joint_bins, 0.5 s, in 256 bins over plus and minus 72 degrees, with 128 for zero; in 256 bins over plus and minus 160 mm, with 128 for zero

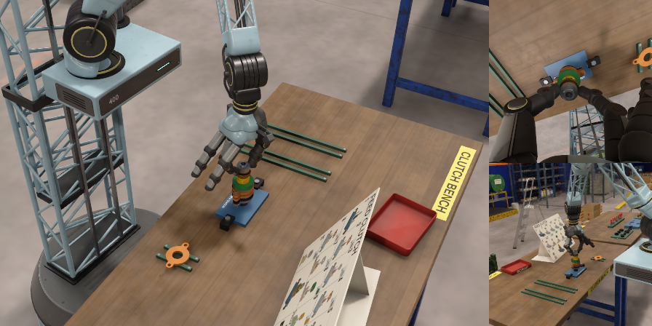R joints -41 33 -48 127 40 37 72, 561 -2 148, 0 -2 -100, -31 -95 2, 29, tips 0 -30 176, 30 122 159, 0 22 177, -30 122 159. Torso joints 607. Base. Camera 1298 -1072 1256, -43 63 -65, 82 58 1

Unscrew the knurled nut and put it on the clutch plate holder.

148 120 152 128 108 120 48 22 128 131 127 128 119 134 128 125 127 128 119 134 128 128 128 128
